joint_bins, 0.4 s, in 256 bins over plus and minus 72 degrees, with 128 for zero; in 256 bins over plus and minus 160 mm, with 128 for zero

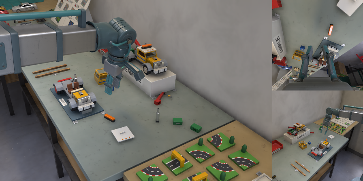R joints 66 83 84 83 17 -82 70, 364 -550 108, 28 9 -96, -65 75 -12, 32. Torso joints 708. Base. Camera -474 -401 620, 82 -23 -53, -26 -96 1

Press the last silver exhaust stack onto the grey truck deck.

135 130 153 153 111 124 91 69 128 128 128 128
